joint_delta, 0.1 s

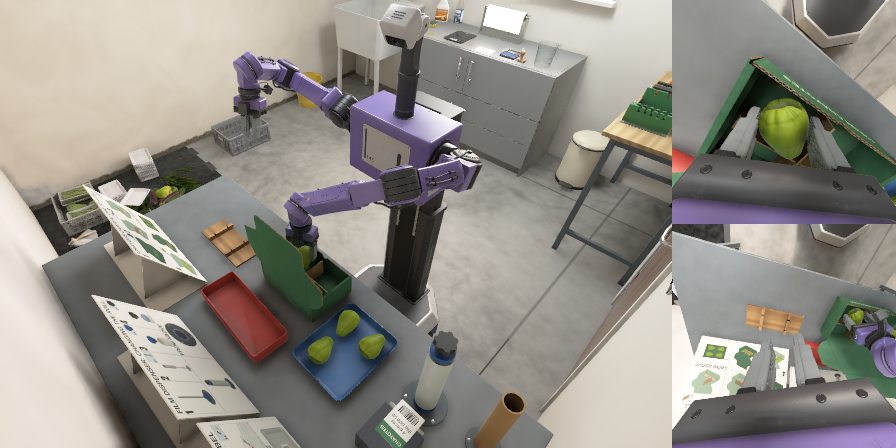R joints 155 78 58 115 -23 -126 57, 413 -338 371, 20 10 -98, -42 91 0, 25. L joints 111 2 53 88 -44 -69 115, 469 -31 74, 0 1 -100, -43 90 1, 59. Torso joints 785. Base. Camera 986 694 1066, -48 -53 -70, -73 68 -1

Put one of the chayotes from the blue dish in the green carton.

R501500500499501499500500 L468488485485468528498494 B500500500
